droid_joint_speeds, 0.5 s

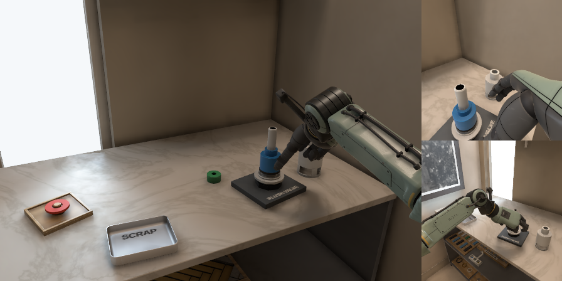R joints -4 -8 111 -28 -65 84, 576 -35 124, 47 21 -86, 40 -92 -1, 96, tips 19 -1 149, 31 114 150, 8 114 150, -14 48 80. Torso joints 694. Base. Camera -132 484 550, 84 -35 -41, -38 -92 1

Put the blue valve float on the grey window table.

[-0.09, 0.23, -0.35, -0.07, 0.08, 0.13, 0.44, 0.000, 0.033, 0.000, 0.000, -0.033, 0.000, 0.000, -0.033, 0.000, 0.000, 0.000, 0.000, 0.000, 0.000, 0.000, 0.000]
